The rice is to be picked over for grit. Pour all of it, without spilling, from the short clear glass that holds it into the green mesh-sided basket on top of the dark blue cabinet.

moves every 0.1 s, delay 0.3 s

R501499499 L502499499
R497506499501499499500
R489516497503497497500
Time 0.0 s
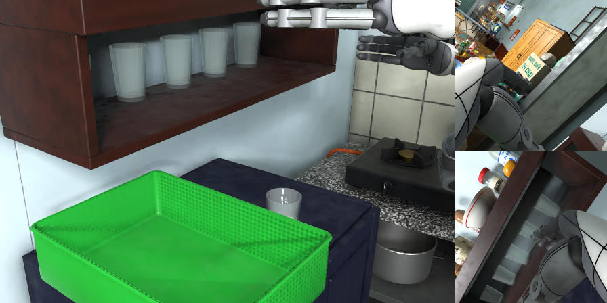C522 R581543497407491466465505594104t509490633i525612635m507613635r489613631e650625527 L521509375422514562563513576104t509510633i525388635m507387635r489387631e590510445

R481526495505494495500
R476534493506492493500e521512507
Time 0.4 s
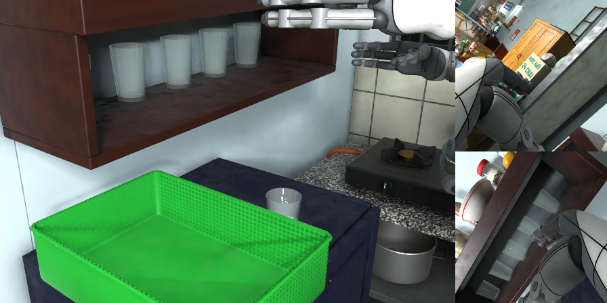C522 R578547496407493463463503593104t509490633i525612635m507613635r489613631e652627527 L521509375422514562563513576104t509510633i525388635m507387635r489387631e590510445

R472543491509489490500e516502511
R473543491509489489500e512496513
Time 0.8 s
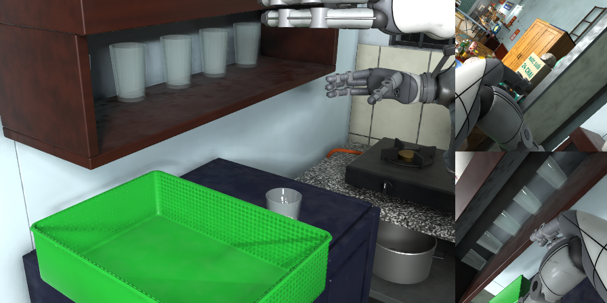C522 R564567492415512449449498586104t509490633i525612635m507613635r489613631e660631530 L521509375423514562563513576104t509510633i525388635m507387635r489387631e590510445

R476539493510488489500e499484514
R477538492510488489500e495480514
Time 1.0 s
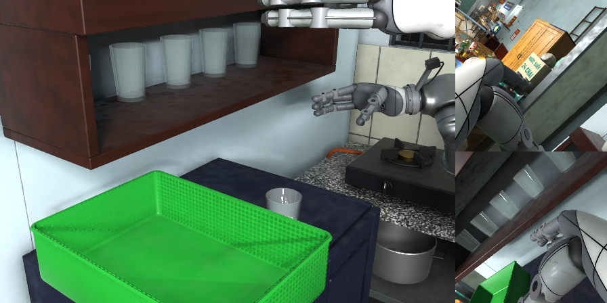C522 R558577490421523443441497581104t509490633i525612635m507613635r489613631e663631533 L521509375423514562563513576104t509510633i525388635m507387635r489387631e590510445

R478535493510489489500
R479532494509489489500
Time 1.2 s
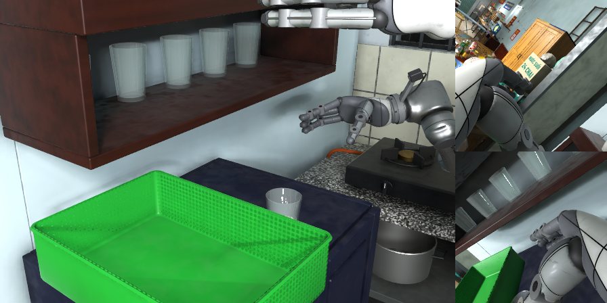C522 R553587488429533439434496575104t509490633i525612635m507613635r489613631e664628535 L521509375422514562563513576104t509510633i525388635m507387635r489387631e590510445

R483527494508491490500
R487520495507493493500
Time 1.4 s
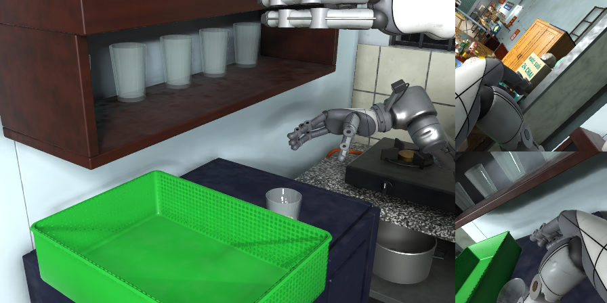C522 R548596486437544435427497568104t509490633i525612635m507613635r489613631e663624538 L521509375422514562563513576104t509510633i525388635m507387635r489387631e590510445

R492512497505495496500
R498503498502498498500
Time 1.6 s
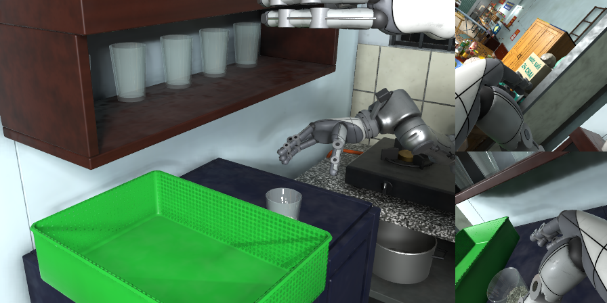C522 R544601485444551434423498564104t509490633i525612635m507613635r489613631e661620540 L521509375422514562563513577104t509510633i525388635m507387635r489387631e590510445

hold
R502498500
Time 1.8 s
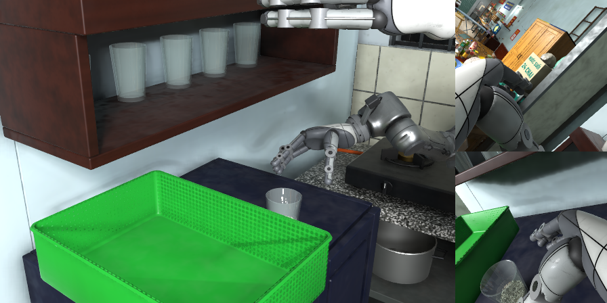C522 R541607484452558434419500558104t509490633i525612635m507613635r489613631e658617541 L521509375422514562563513576104t509510633i525388635m507387635r489387631e590510445

R501499500
hold
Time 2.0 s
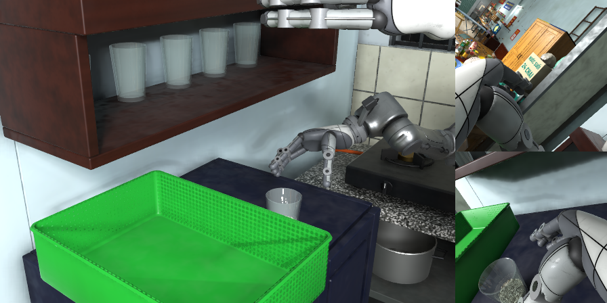C522 R541608484454559434418500557104t509490633i525612635m507613635r489613631e657615541 L521509375422514562563513576104t509510633i525388635m507387635r489387631e590510445

R501499499
hold
R502498499
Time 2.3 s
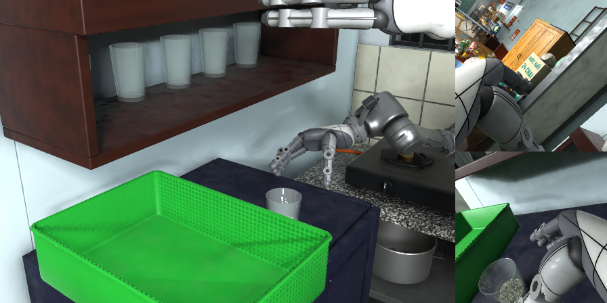C522 R541608484454559434418500558104t509490633i525612635m507613635r489613631e657615541 L521509375422514562563513576104t509510633i525388635m507387635r489387631e590510445

hold
R501499499
hold
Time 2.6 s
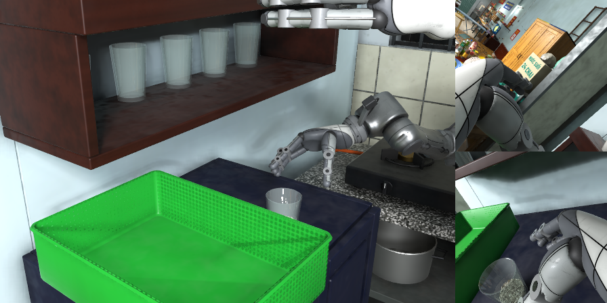C522 R541608484454559434418500558104t509490633i525612635m507613635r489613631e657615541 L521509375422514562563513576104t509510633i525388635m507387635r489387631e590510445

R500501497t500502501i500498501m500498500r500498500
R496508490t501505501i500495501m500495500r500495500
R492515482t501506500i500496500m500495500r500495500
